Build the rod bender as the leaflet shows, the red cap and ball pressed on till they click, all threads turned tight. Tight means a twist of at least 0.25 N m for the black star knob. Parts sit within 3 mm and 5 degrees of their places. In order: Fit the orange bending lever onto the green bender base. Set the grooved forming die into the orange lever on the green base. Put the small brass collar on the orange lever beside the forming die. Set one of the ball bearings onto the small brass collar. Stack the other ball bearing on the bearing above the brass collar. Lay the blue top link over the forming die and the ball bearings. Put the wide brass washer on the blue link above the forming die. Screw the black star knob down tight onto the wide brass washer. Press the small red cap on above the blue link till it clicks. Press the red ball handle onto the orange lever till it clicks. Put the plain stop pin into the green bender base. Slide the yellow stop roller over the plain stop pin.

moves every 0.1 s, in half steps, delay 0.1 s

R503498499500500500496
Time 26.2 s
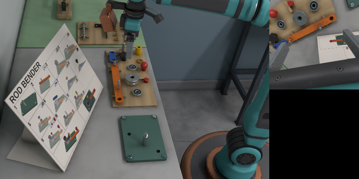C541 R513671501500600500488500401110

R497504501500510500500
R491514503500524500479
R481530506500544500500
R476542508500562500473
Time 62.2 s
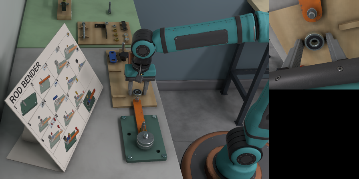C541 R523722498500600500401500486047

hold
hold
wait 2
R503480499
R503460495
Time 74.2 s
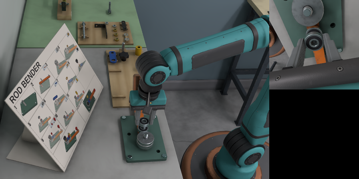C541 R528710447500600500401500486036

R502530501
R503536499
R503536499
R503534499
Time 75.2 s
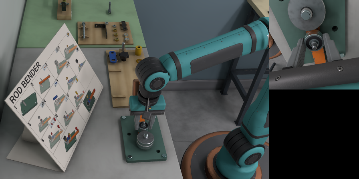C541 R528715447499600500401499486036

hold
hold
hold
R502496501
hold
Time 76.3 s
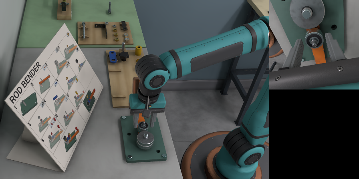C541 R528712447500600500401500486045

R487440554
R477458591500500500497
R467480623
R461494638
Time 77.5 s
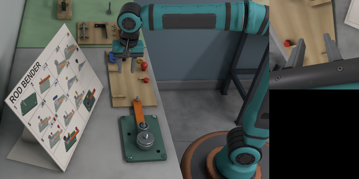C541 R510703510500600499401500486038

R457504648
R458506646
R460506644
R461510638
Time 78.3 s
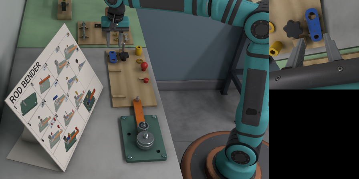C541 R496708556500600499401500485038

hold
hold
hold
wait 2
R499498497
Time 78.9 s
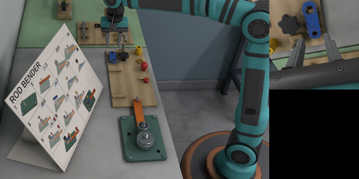C541 R496709558500600500401500485038

hold
hold
hold
R502512497
R502528497500502500500
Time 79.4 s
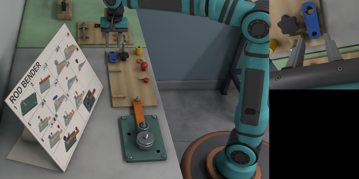C541 R496710558500600500401500485038

R502546497
R503550499
R503540499500502500500
R503526499
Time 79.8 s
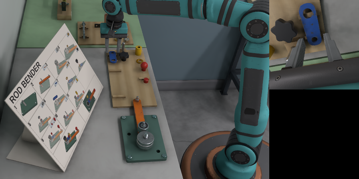C541 R496718558500600500401500486038

hold
hold
hold
R502498497500500500479
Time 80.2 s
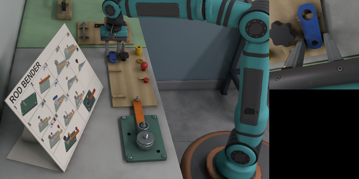C541 R496720558500600500401500486038

hold
hold
R501498498
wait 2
R501478498
R502458494
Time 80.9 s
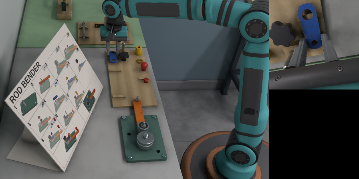C541 R496720558500600500401500486029

R510436468
R521430437
R532442396
R540460370
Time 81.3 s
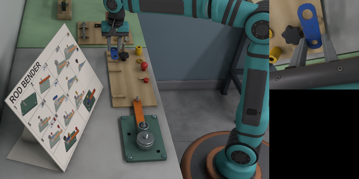C541 R498710551500600500401500486029

R544478351
R544484346
R544486346
R546488347
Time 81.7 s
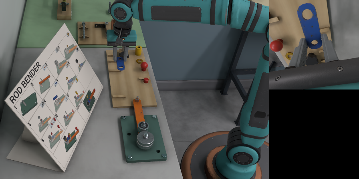C541 R505706525500600501401500486029

R547488346
R547488346
R546486345498502499500
R544486346
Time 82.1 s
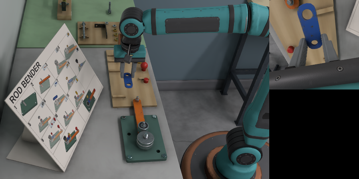C541 R513704497500600501401500486029

R544488346
R546488347497500501500
R545488349
R544492353
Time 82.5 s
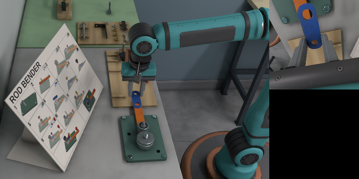C541 R521702470500600501401500487029

R539500372
R531510398
R520516436
R510516468
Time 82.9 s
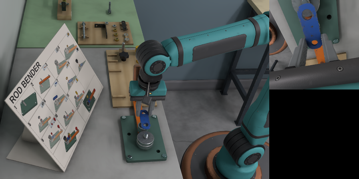C541 R527703448500600501401500487029

R504510491
hold
hold
hold
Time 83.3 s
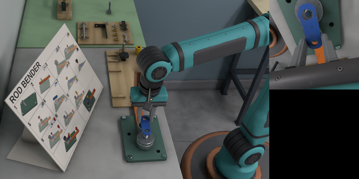C541 R528705445500600500401500487029

hold
hold
hold
R502498504
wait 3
R502504501
R502512501
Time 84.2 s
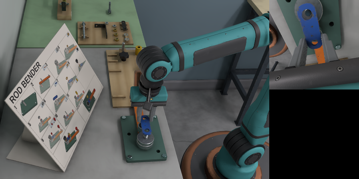C541 R528705446500600500401500487029

R502518501
R502518501
R503516499
R502516501
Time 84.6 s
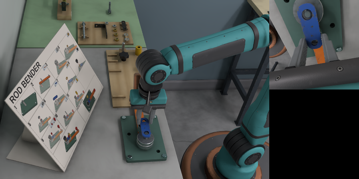C541 R528708446500600500401500487029

R502512501
R502508501
hold
R504500501
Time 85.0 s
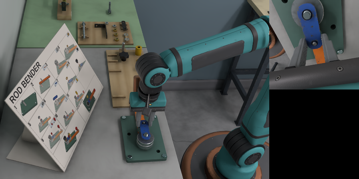C541 R528711446500600500401500487029

hold
R502498501
hold
R502498501
R502502501
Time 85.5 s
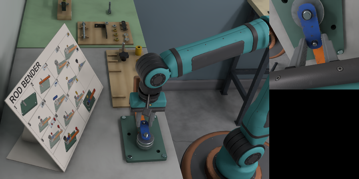C541 R528711446500600500401500487029

R502504501
R502504501
hold
hold
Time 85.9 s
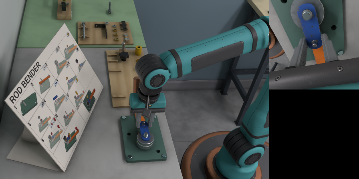C541 R528712446500600500401500487029

R503498499500502500510
R503498499500502500509
hold
R502498501
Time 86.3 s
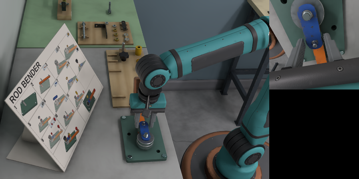C541 R528712446500600500401500488038

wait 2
R502480501
R502462504
R501446523
R503446548
R501460588
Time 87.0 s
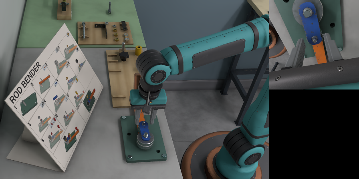C541 R528707447500600500401500488038

R501480619
R499496640
R499502647502500501503
R499506650
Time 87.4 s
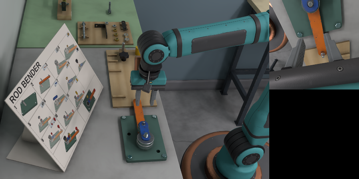C541 R528702465500600499401500488038

R499508650
R499508650
R499508650
R499508650
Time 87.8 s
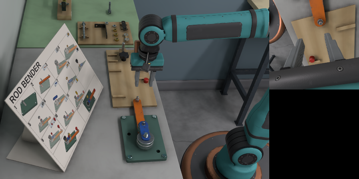C541 R527704492500600499401499488041

R499508650
R499506650
R499506650
R499510647
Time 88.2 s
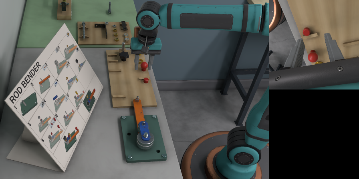C541 R527705519499600499401499488041

R499514640
R499520618
R500524592
R502524554
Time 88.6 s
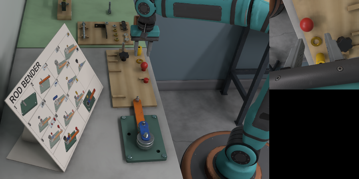C541 R527707544499600499401499488041

R502518526
R501508506
hold
hold
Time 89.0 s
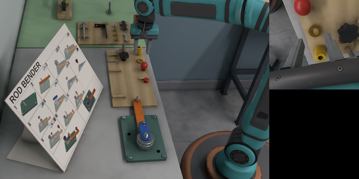C541 R527711551500600500401499488041

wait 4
R502498497
hold
hold
R501498498
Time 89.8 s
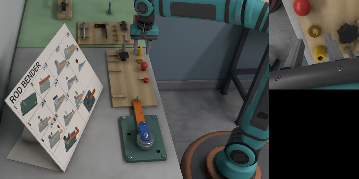C541 R527711551500600500401500488041

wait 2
R501514498
R501530498
R501548498
R500552500
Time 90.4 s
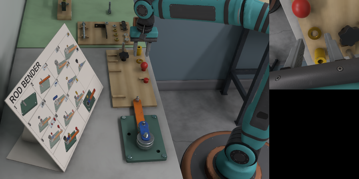C541 R527715551500600500401500488041

R501544498
R501528498
hold
hold
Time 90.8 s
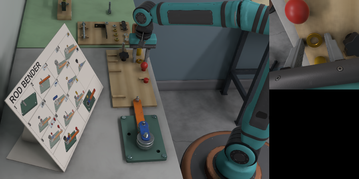C541 R526723551500600500401500488041

hold
R501498498500500500477
hold
hold
hold
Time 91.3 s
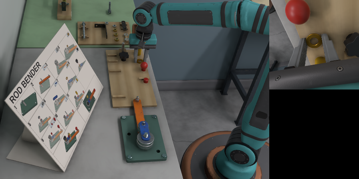C541 R527723551500600500401500488031

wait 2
R501478498
R501454491
R504424466
R505414433500498500500
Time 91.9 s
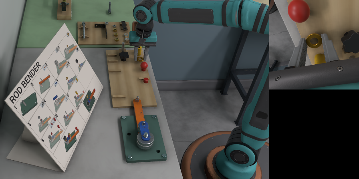C541 R526718550500600500401500488030

R506426392
R504450362
R506474346
R506484339
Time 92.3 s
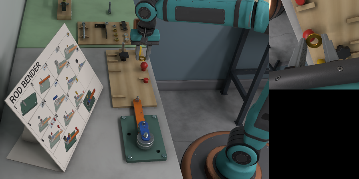C541 R527706531500600501401500487030

R508490339
R507490338
R506490339
R506490339
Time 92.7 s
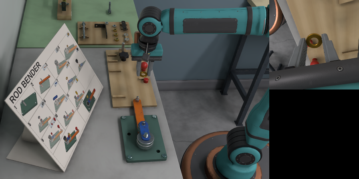C541 R528704502500600501401500487030

R506492339497498501500
R506492339
R506490339
R506490339
